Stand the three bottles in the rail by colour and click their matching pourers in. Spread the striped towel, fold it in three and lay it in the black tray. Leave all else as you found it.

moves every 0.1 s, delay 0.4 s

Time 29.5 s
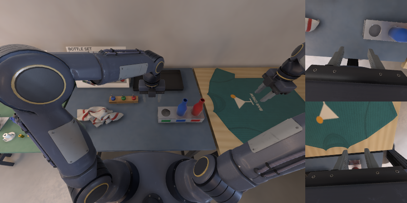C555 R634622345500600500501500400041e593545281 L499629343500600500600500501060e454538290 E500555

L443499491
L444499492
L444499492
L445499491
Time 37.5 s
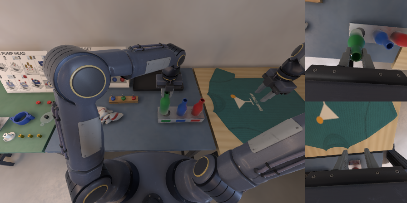C555 R634622345500600500501500400041e593545280 L522628349499600499600501502027e467543297 E500555

hold
hold
hold
L498499499
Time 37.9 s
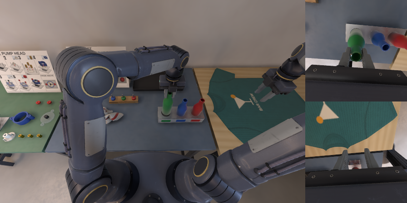C555 R634622345500600500501500400041e593545280 L524629350500600499600500502027e470545299 E500555

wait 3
L498505498
L498514497
L498526497
L499533498
L499531499
L499523499
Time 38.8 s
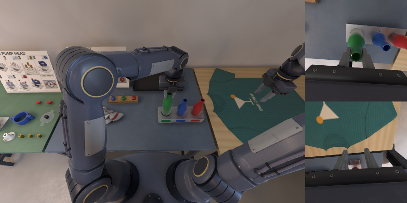C555 R634622345500600500501500400041e593545280 L524631350500600500600500501027e470545299 E500555

L498511499
L498503499
hold
hold
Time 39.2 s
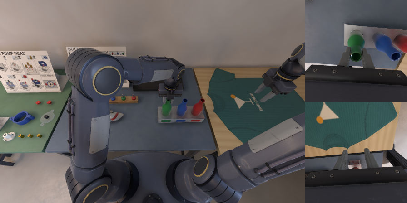C555 R634622345500600500501500400041e593545280 L524644349500600499600500502027e472547302 E500555

L499500499501500500521
hold
hold
hold
hold
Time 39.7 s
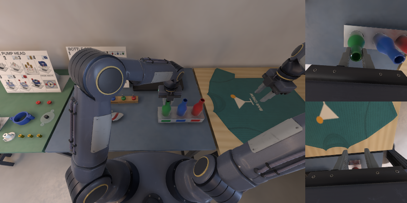C555 R634622345500600500501500400041e593545280 L524646349500600499600500502027e473548303 E500555

hold
L499497499
L499485499
L498472500500500500508
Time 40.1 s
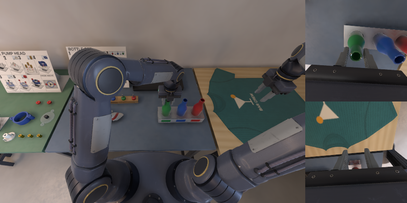C555 R634622345500600500501500400041e593545280 L524646349500600500600500502044e473548303 E500555

L492463503
L483463508
L470475517
L460490524
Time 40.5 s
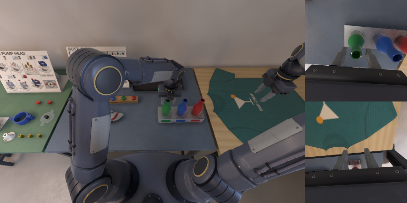C555 R634622345500600500501500400041e593545280 L523642349500600500600500502055e473548302 E500555

L453501528
L454505527
L456511526
L458518525
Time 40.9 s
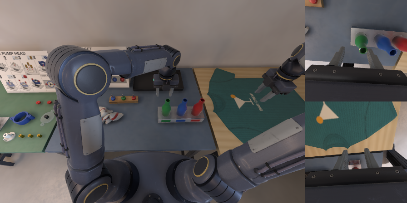C555 R634622345500600500501500400041e593545281 L515630355500600500600500502056e466544300 E500555

L459525524
L462530522
L466533520
L467536519
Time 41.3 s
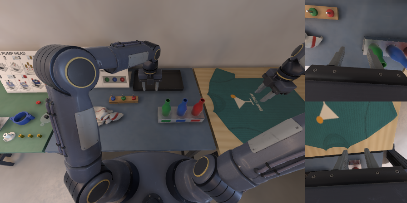C555 R634622345500600500501500400041e593545281 L497634366500600500600500501056e459546304 E500555

L468538518
L470537517
L475531514
L480523511
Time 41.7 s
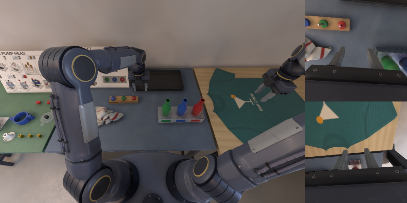C555 R634622345500600500501500400041e593545280 L484644374500600500600500501056e454551311 E500555

L488512506
hold
hold
hold
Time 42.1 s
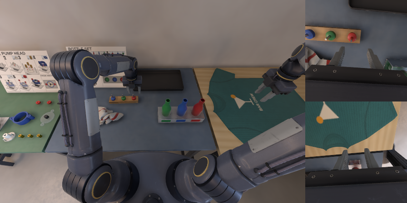C555 R635622345500600500501500400041e593545280 L471661382500600500600500502056e451558319 E500555

hold
hold
L498509500
L496520501
L495530501
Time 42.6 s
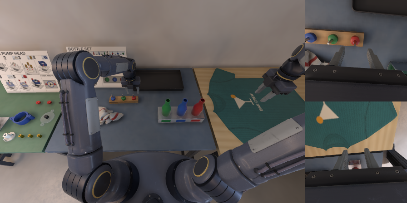C555 R635622345500600500501500400041e593545280 L469663383500600500600500502056e450560321 E500555

L497533501
L498530500
L499523499
L499512499
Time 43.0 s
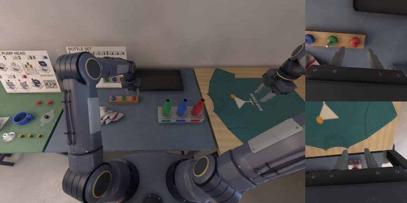C555 R635622345500600500501500400041e593545280 L468668384500600500600500502056e450562322 E500555

hold
L499499499
L499499499500500500460
L500499499500500500460
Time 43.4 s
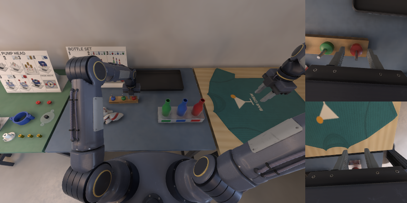C555 R635622345500600500501500400041e593545280 L468680384500600500600500502056e451568327 E500555

L500499499500500500460
L499500499500500499460
L499500499500500499464
L499500499500500500500
hold
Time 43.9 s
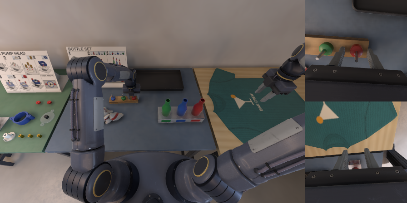C555 R635622345500600500501500400041e593545280 L468680384499600500600501502050e451569328 E500555

hold
hold
hold
L499485499
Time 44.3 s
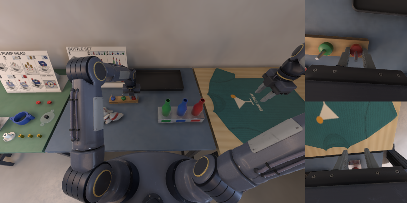C555 R635622345500600500501500400041e593545280 L468680384500600500600500502030e451569328 E500555

L500469499
L502454499
L506449496
L514449494
L523451492
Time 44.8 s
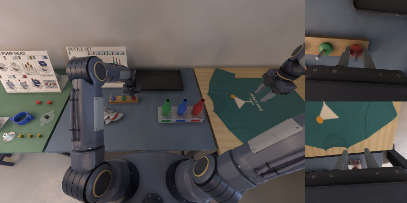C555 R635622345500600500501500400041e593545280 L468678384500600500600500502030e451568327 E500555

L531456489
L535459487
L537461486
L538463486
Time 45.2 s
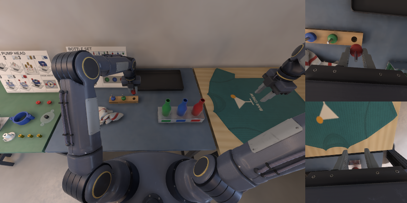C555 R635622345500600500501500400041e593545280 L470661383500600500600500502030e450558319 E500555

L541466485
L544470484
L548477483
L549484483
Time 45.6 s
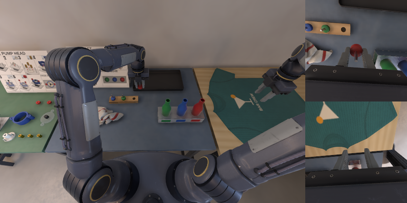C555 R634622345500600500501500400041e593545280 L485642378500600500600500502030e455552312 E500555

L551491482
L551497482
L551500481
L551500481
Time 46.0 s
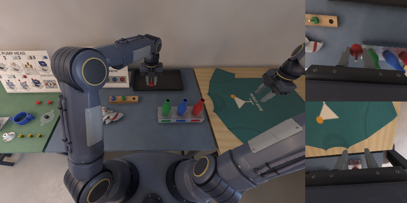C555 R634622345500600500501500400041e593545280 L503629373500600500600500502030e463550308 E500555

L552500481
L552501482
L552501482
L552501481
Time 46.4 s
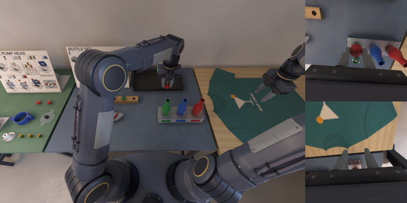C555 R634622345500600500501500400041e593545280 L525627366499600500600501502030e475552307 E500555

L552501481
L549501482
L541501485
L532501488
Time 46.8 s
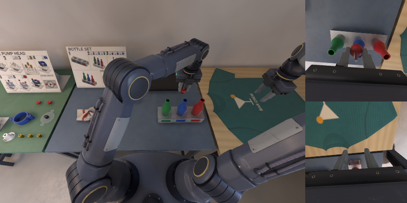C555 R634622345500600500501500400041e593545280 L546628359499600500600501502030e489558307 E500555

L517500493
hold
hold
hold
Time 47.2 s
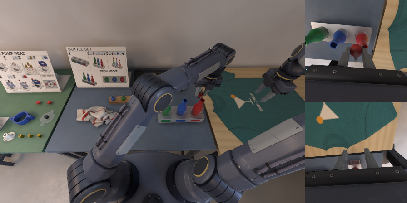C555 R634622345500600500501500400041e593545280 L567629352499600500600501502030e504569305 E500555

L498505499
L498512499
L497516499
L497515499
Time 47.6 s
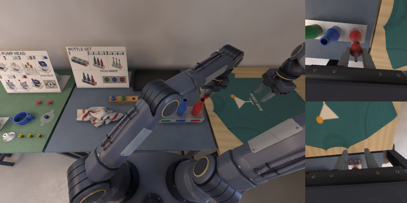C555 R634622345500600500501500400041e593545280 L571629350500600500600500502030e507573305 E500555

L498514498
L498513498
L499512499
L498513499
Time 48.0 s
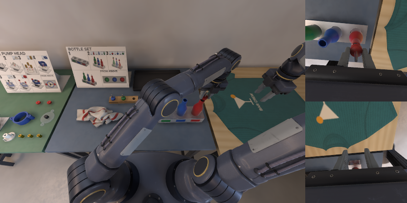C555 R634622345500600500501500400041e593545280 L571632350500600500600500502030e507573305 E500555

L498513499
hold
L498507499
L498502498
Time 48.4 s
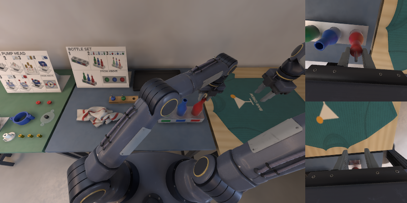C555 R634622345500600500501500400041e593545281 L571637350500600500600500502030e507573305 E500555

L498497498
L498493498
L498492498
hold
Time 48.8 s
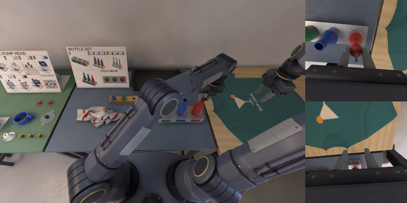C555 R634622345500600500501500400041e593546281 L571637351500600500600499502030e507573306 E500555

hold
L499498499
hold
hold
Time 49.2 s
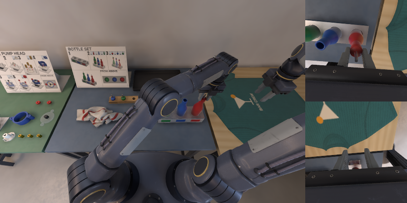C555 R634622345500600500501500400041e593545280 L571636350500600500600500502030e507573305 E500555

L499501499
L499504499500500500522
L498504499
hold
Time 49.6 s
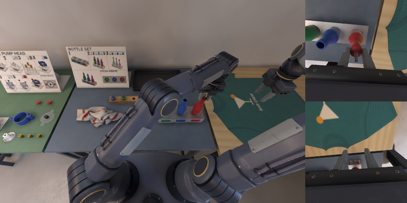C555 R634622345500600500501500400041e593545280 L571635350500600500600500502030e507573305 E500555

hold
hold
hold
hold
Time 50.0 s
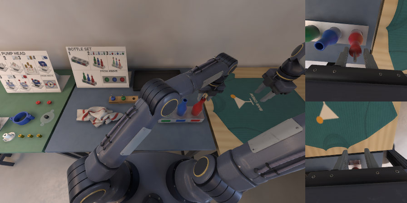C555 R634622345500600500501500400041e593545280 L571637350500600500600500502045e507573305 E500555

hold
L499484498
L498468499500500500504
L491458500
L480459503
L463472507
L450490510
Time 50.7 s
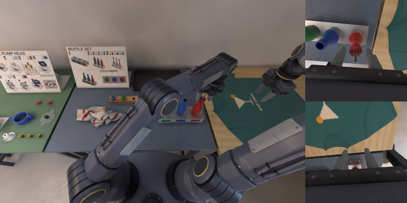C555 R634622345500600500501500400041e593545280 L571635350499600500600501502052e507573305 E500555

L442498512
L441499512
L442499512
L443499512
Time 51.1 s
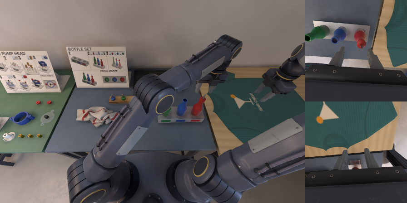C555 R634622345500600500501500400041e593545280 L566621351500600500600500501056e501566305 E500555

L442499512
L442499512
L443500512
L441501512
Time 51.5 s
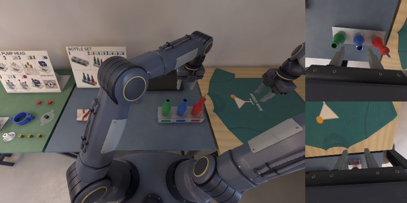C555 R634622345500600500501500400041e593545280 L541620357500600500600500501056e483553304 E500555

L442505512
L444509512
L444514512
L446517511
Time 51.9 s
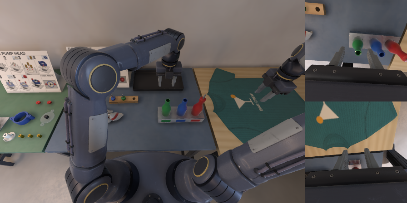C555 R634622345500600500501500400041e593545280 L517620362500600500600500501056e468547303 E500555

L447522511
L450526510
L451529510
L452530510
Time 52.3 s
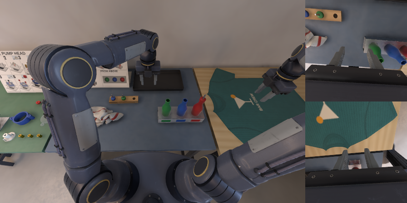C555 R634622345500600500501500400041e593545280 L494624368500600500600500501056e456545302 E500555

L452531510
L451532510
L452531510
L452531510
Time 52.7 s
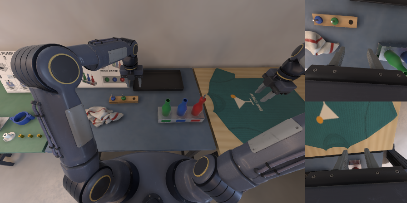C555 R635622345500600500501500400041e593545280 L474634372500600500600500502056e448546304 E500555

L452531510
L453531510
L460526508
L468520506
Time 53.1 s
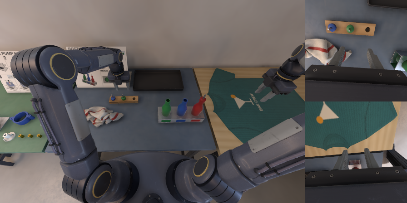C555 R635622345500600500501500400041e593545280 L454647377500600499600500502056e441551310 E500555

L483510503
L494503500501500500500
hold
L500499499
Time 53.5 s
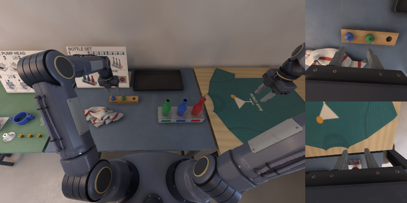C555 R635622345500600500501500400041e594545280 L436660381500600499600500502056e434558316 E500555

L500501500
L499510500
L499520500
L498528500
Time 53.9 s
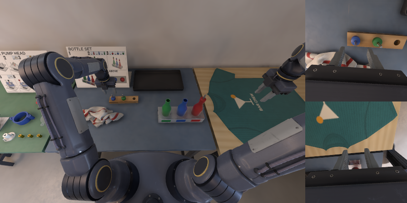C555 R635622345500600500501500400041e594545280 L431663382500600500600500501056e432560317 E500555

L498532500
L499529500
L499523500
L499512500
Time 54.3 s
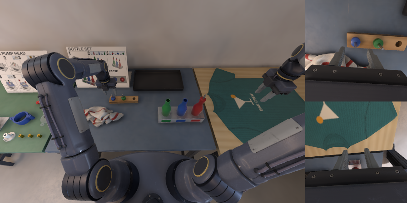C555 R635622345500600500501500400041e593545280 L431665382500600500600500501056e432562319 E500555

hold
hold
L500499499500500500460
L500500499500500500460
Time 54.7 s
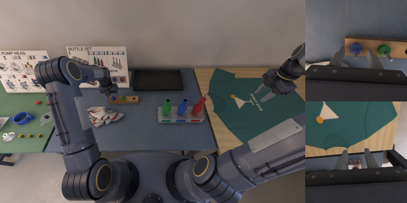C555 R635622345500600500501500400041e594545280 L431679382500600500600500501056e432568324 E500555

L500500499500500500460
hold
L499499499500500500460
L499499499500500500466
hold
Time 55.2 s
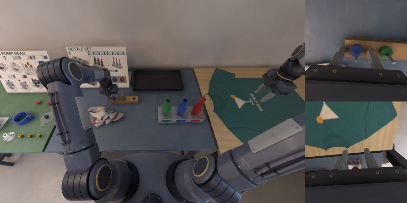C555 R635622345500600500501500400041e594545280 L431680383500600500600500502056e432568324 E500555

L500499499
hold
hold
hold
